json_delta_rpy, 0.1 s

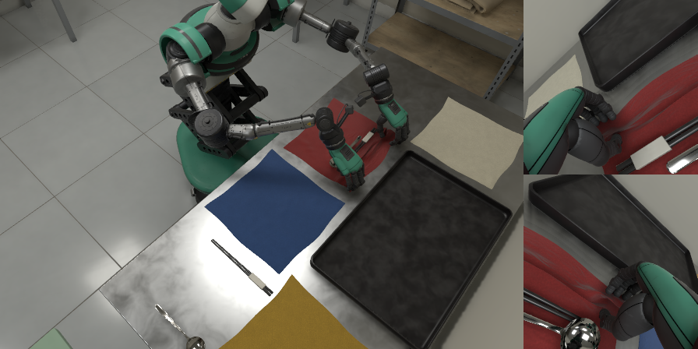R 734 -123 14, 1 0 -100, 100 1 1, 28, tips 16 32 121, 21 73 124, 4 77 124, -13 79 122, -27 80 109. L 738 94 14, 1 -1 -100, -100 1 -1, 27, tips 16 -33 121, 21 -72 124, 4 -77 124, -13 -78 121, -27 -80 110. Base. Camera 1022 -824 1042, -39 42 -82, 73 68 0

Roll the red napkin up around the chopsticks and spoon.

{"right": {"position": {"x": -1.2, "y": 0.4, "z": 0.5}, "grip": 0.14, "thumb": {"thumb_x": -0.6, "thumb_y": -2.9, "thumb_z": 1.9}, "ring": {"ring_x": 0.0, "ring_y": -1.2, "ring_z": 0.0}, "little": {"little_x": 0.0, "little_y": -0.9, "little_z": 0.0}}, "left": {"position": {"x": -1.4, "y": -0.1, "z": 0.4}, "grip": 0.16, "thumb": {"thumb_x": -0.6, "thumb_y": 2.7, "thumb_z": 0.8}, "ring": {"ring_x": 0.0, "ring_y": 1.9, "ring_z": 0.0}, "little": {"little_x": 0.0, "little_y": 1.0, "little_z": 0.0}}}
